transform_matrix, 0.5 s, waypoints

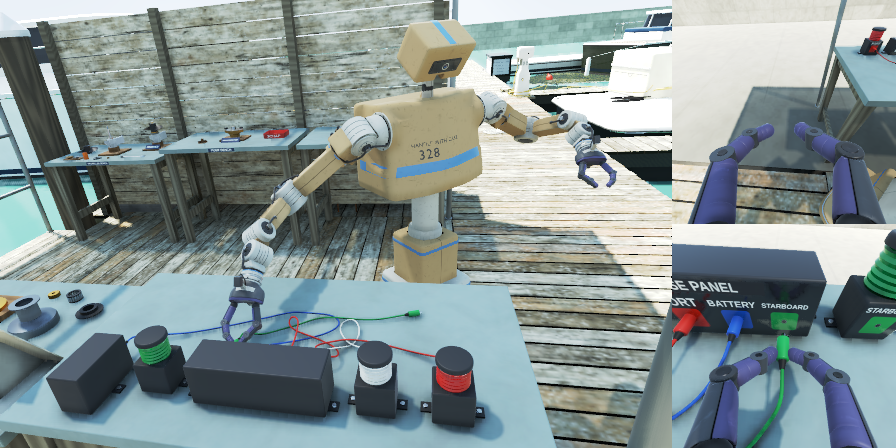R 247 -812 910, 62 -55 -56, -66 -75 0, 9, tips 0 -15 145, 0 11 146. L 404 370 1069, 72 -51 -47, -58 -81 -1, 23, tips 0 20 146, 0 -19 146. Base. Camera 1090 -943 1562, -81 42 -41, 49 87 -8
right matrix: 0.424 -0.657 0.623 0.247 -0.365 -0.754 -0.546 -0.812 0.829 0.004 -0.560 0.910; gripper: 0.009; thumb: 0.000 -0.015 0.145; index: 0.000 0.011 0.146
left matrix: 0.378 -0.582 0.720 0.404 -0.278 -0.813 -0.511 0.370 0.883 -0.007 -0.469 1.069; gripper: 0.023; thumb: 0.000 0.020 0.146; index: 0.000 -0.019 0.146
base: 0.000 0.000 0.000

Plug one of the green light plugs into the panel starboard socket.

right matrix: 0.424 -0.657 0.623 0.257 -0.365 -0.754 -0.546 -0.819 0.829 0.004 -0.560 0.906; gripper: 0.000; thumb: 0.000 0.002 0.138; index: 0.000 -0.013 0.133
left gripper: 0.022; thumb: 0.000 0.019 0.146
